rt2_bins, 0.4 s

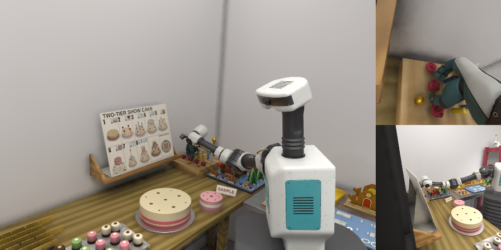R 445 -797 76, 3 -6 -100, 43 -90 7, 39, tips 15 19 124, 24 73 125, 6 74 126, -10 40 66, -22 39 59. Base. Camera 234 828 691, 14 -96 -25, -99 -15 4

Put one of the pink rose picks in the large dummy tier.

0 128 128 122 128 128 128 184 128 132 128 128 123 128 128 121 128 128 128 128 128 128 128 128 128 128
